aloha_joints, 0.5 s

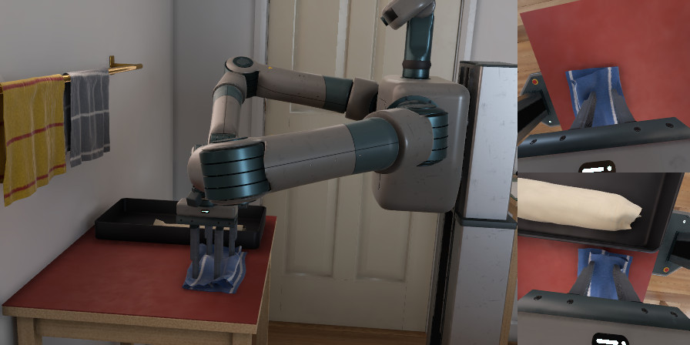R joints 101 5 -116 105 94 -63 7, 499 55 16, 0 0 -100, -100 0 0, 45. L joints 86 44 -99 121 81 -82 -13, 506 199 15, 0 0 -100, 100 0 0, 37. Torso joints 626. Base. Camera 275 1408 539, 10 -97 -23, -99 -11 3
[1.498, 0.769, -1.730, 2.105, 1.414, -1.422, -0.221, 0.29, 1.756, 0.093, -2.027, 1.833, 1.638, -1.102, 0.115, 0.35, 0.626, 0.000, 0.000, 0.000]

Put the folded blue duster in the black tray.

[1.532, 0.779, -1.705, 2.084, 1.469, -1.448, -0.260, 0.28, 1.773, 0.101, -1.990, 1.787, 1.702, -1.141, 0.045, 0.33, 0.626, 0.000, 0.000, 0.000]
